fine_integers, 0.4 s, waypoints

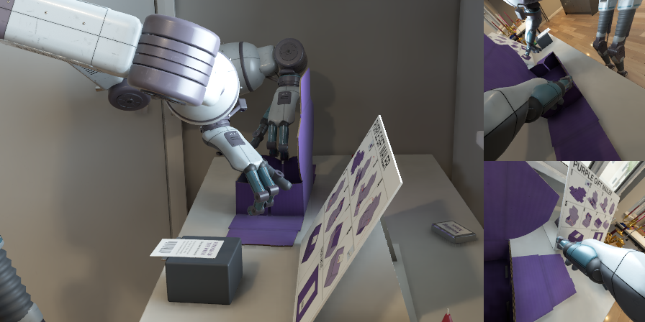R 549 74 63, -1 3 -100, 64 -77 -3, 0, tips 83 118 98, 33 100 130, 7 105 138. L 618 472 72, 3 17 -99, 10 98 17, 0, tips 83 -118 98, 33 -100 130, 7 -105 138. Base. Camera 671 -1273 543, -9 96 -27, 100 8 -4
54931,7362,6310,-29260,-10488,34,0,8331,11774,9818,3289,10047,12972,664,10510,13776,61766,47226,7179,1590,31029,2632,0,8341,-11786,9829,3315,-10047,13003,689,-10480,13759,0,0,0

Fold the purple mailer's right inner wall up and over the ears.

55003,3813,2361,-29259,-10488,89,0,8298,11811,9848,3275,10089,12989,660,10527,13781,61669,47650,4783,1570,30925,3950,0,8317,-11833,9844,3714,-10399,13310,364,-10544,13861,-3,-1,-2
